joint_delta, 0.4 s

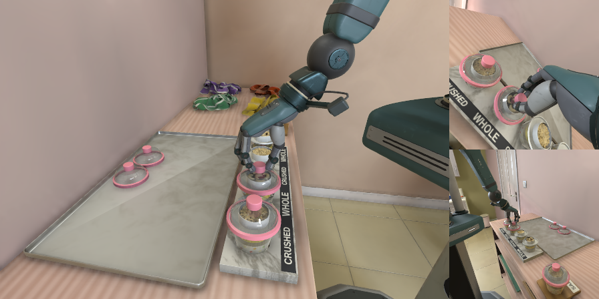R joints -73 18 140 -16 0, 170 406 117, 0 0 -100, 30 95 0, 19, tips 15 29 124, 22 62 125, 4 64 125. Torso joints 699. Base. Camera -215 596 375, 85 -25 -46, -30 -95 -2

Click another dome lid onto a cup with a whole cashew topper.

R501527498477499485t501513497i499491497m500497499 B500500500
